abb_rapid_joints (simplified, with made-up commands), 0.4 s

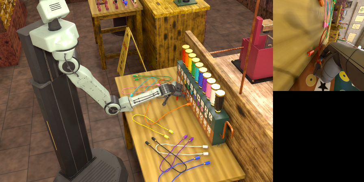R joints -49 23 82 43 -63 -124, 450 611 43, 54 64 -55, -81 57 -12, 1, tips 24 43 129, 24 72 130, 8 54 76, -14 52 67. Torso joints 573. Base. Camera 1251 -811 1331, -52 60 -61, 78 62 -6
MoveAbsJ [-49.0,23.3,81.8,42.6,-63.2,-123.8], v10, fine, tool0;
g_MoveTo 0.9;
Set_thumb [24.3,43.0,128.7];
Set_index [24.0,72.4,130.0];
Set_middle [8.2,53.7,75.8];
Set_ring [-14.0,51.6,66.9];
Set_torso [572.8];
Set_base [0.0,0.0,0.0];

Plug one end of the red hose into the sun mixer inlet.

MoveAbsJ [-49.1,23.3,81.9,42.5,-63.3,-123.7], v10, fine, tool0;
g_MoveTo 3.1;
Set_thumb [25.4,41.1,128.5];
Set_index [23.9,73.9,129.9];
Set_middle [8.2,53.7,75.9];
Set_ring [-14.0,51.5,66.9];
Set_base [-0.1,0.0,0.0];
